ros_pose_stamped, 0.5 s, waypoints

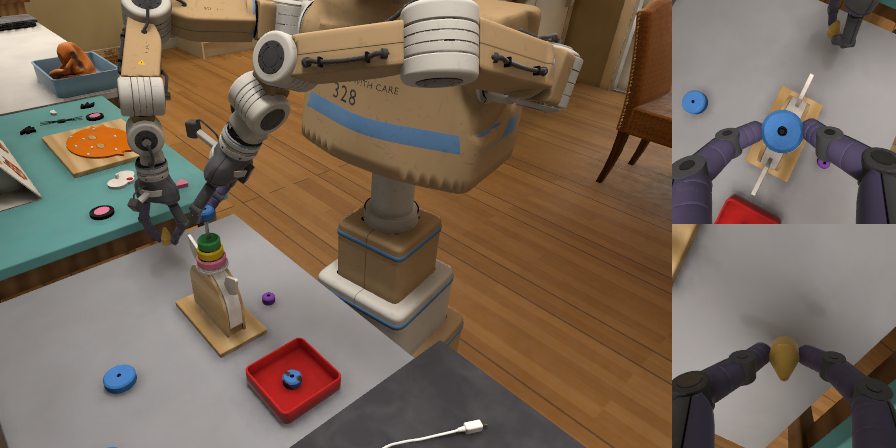R 404 -298 80, 0 0 -100, 42 -91 0, 18, tips 0 -17 146, 0 17 146. L 437 -89 249, 16 -48 -86, -95 -32 1, 26, tips 0 20 145, 0 -22 146. Base. Camera 858 548 704, -64 -54 -55, -65 76 1
right_pose: {position: {x: 0.4042, y: -0.2984, z: 0.0802}, orientation: {x: -0.977, y: -0.215, z: 0.002, w: 0.000}}
right_gripper: {position: 0.0183}
right_thumb: {thumb_x: 0.0000, thumb_y: -0.0175, thumb_z: 0.1458}
right_index: {index_x: 0.0000, index_y: 0.0174, index_z: 0.1462}
left_pose: {position: {x: 0.4367, y: -0.0894, z: 0.2487}, orientation: {x: 0.786, y: -0.561, z: 0.210, w: 0.154}}
left_gripper: {position: 0.0259}
left_thumb: {thumb_x: 0.0000, thumb_y: 0.0205, thumb_z: 0.1455}
left_index: {index_x: 0.0000, index_y: -0.0221, index_z: 0.1458}
base: {forward: 0.0000, left: 0.0000, turn_left: 0.000}

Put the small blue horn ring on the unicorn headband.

right_pose: {position: {x: 0.4044, y: -0.2983, z: 0.0802}, orientation: {x: -0.977, y: -0.215, z: 0.002, w: 0.000}}
right_gripper: {position: 0.0032}
right_thumb: {thumb_x: 0.0000, thumb_y: -0.0122, thumb_z: 0.1440}
right_index: {index_x: 0.0000, index_y: 0.0110, index_z: 0.1441}
left_pose: {position: {x: 0.4365, y: -0.0896, z: 0.2256}, orientation: {x: 0.786, y: -0.561, z: 0.210, w: 0.154}}
left_gripper: {position: 0.0114}
left_thumb: {thumb_x: 0.0000, thumb_y: 0.0059, thumb_z: 0.1404}
left_index: {index_x: 0.0000, index_y: -0.0001, index_z: 0.1379}
